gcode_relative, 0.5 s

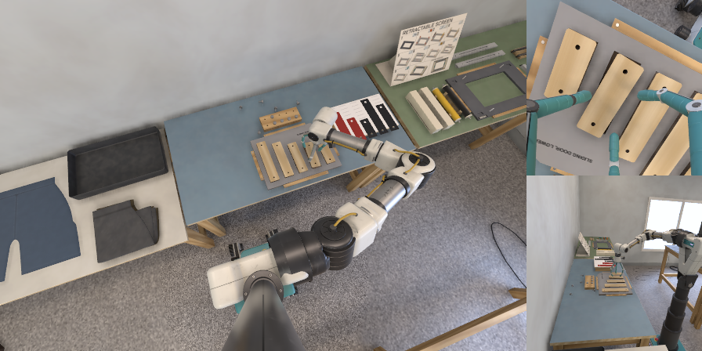R 477 -429 59, 0 1 -100, 6 100 1, 77, tips 0 -45 200, 39 23 200, -39 22 200. Base. Camera 29 -29 1136, 34 -10 -93, -30 -95 0

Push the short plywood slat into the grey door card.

G91 G1 X0.2 Y-1.5 Z-30.0 A0.1 B0.2 C-0.6 S77.2
